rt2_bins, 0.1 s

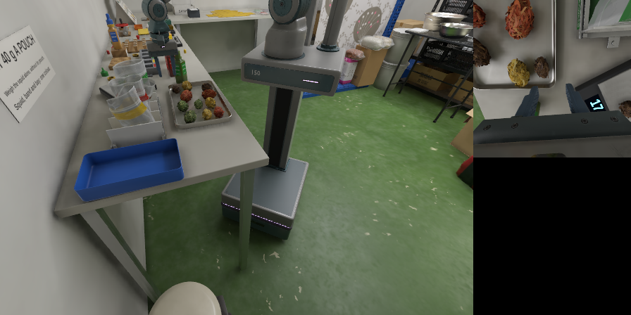R 214 -446 904, -1 -2 -100, 72 -70 1, 47. Base. Camera 938 191 1236, -69 -30 -66, -40 92 0

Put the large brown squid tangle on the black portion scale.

0 121 146 126 129 127 139 146 128 128 128
